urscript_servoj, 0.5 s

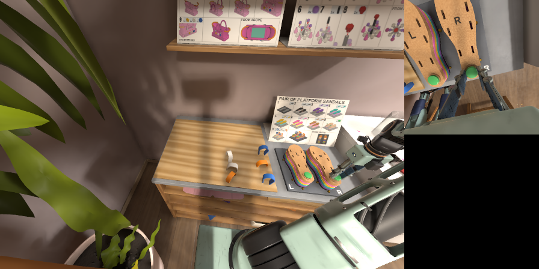R joints 65 46 20 82 -17 55 -41, 387 -456 123, 1 0 -100, 0 -100 0, 31. Torso joints 377. Base. Camera 0 145 715, 69 8 -72, 12 -99 0
servoj([1.1292, 0.8077, 0.3428, 1.4273, -0.2942, 0.9565, -0.7171])
rq_move(197)
set_torso([0.377])
set_base([0.000, 0.000, 0.0000])

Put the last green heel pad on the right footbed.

servoj([1.1237, 0.8246, 0.3368, 1.4275, -0.2975, 0.9391, -0.7138])
rq_move(255)
set_base([0.000, 0.000, 0.0001])
